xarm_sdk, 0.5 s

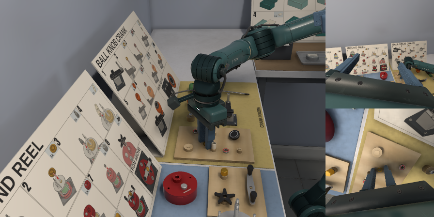R 563 -108 20, 0 0 -100, 23 -97 0, 24. L 498 167 409, 85 -47 -24, -52 -82 -24, 110. Camera 799 538 546, -16 -84 -52, -97 22 -5
right.set_servo_cartesian([563.3, -107.6, 20.3, -179.8, -0.1, 13.1])
right.set_gripper_position(184)
left.set_servo_cartesian([497.6, 166.7, 409.2, -135.6, -70.2, -75.2])
left.set_gripper_position(850)

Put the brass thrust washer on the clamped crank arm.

right.set_servo_cartesian([563.2, -107.6, 17.9, -179.4, 0.0, 13.1])
right.set_gripper_position(162)
left.set_servo_cartesian([497.7, 166.6, 409.2, -135.6, -70.2, -75.2])
